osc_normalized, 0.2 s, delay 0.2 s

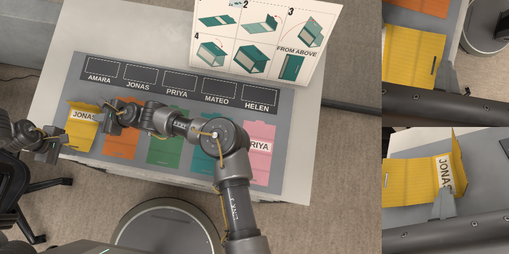R 493 268 801, 1 77 -63, 100 -1 0, 0. L 364 319 819, -1 -34 -94, -100 1 1, 0. Base. Camera 269 -106 1879, 22 5 -97, 17 -99 -1

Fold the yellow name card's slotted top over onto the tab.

[0.000, 0.000, 0.000, 0.000, 0.000, 0.000, 0.99, 0.161, -0.001, 0.136, 0.000, 0.000, 0.000, 1.00, 0.000, 0.000, 0.000]
